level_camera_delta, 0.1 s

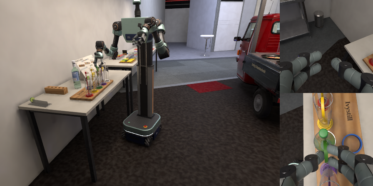R -432 391 1677, -10 91 -41, -97 0 23, 2, tips 0 -10 145, 12 8 147, -12 9 146. L -35 132 1318, -50 64 -58, -76 0 65, 16, tips 0 17 145, 12 -16 147, -12 -16 147. Base. Camera 1430, -1 38 93, 100 2 0

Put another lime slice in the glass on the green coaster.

R500508501500500500498t500505498i500496499m500496498 L500500501500500500499t500499500i500500500m500501500 B500500500
